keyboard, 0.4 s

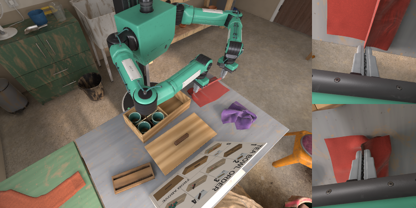R 224 734 657, 0 100 0, -57 -1 82, 2. L 417 736 776, 1 100 -1, -61 1 80, 2. Base. Camera 800, -2 80 60, 100 3 0

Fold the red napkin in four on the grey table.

R> d11 f14 s15 x2 L> d10 f14 s15 x2
